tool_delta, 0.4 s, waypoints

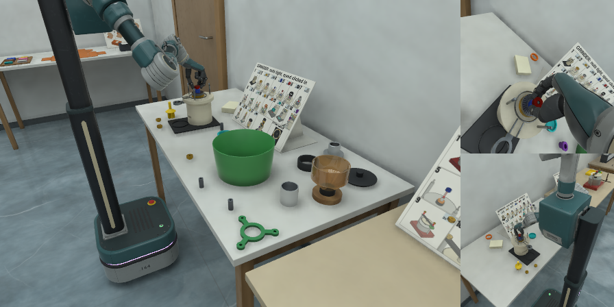R -175 404 1414, -1 100 -1, 87 1 49, 17, tips 17 31 124, 24 58 124, 8 68 126, -10 43 56, -22 42 51. Base. Camera 1333, -2 48 88, 100 4 0

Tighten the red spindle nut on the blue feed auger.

R496501500500499500513t498492500i500510501m499502499r500499503l501497503 B500500500
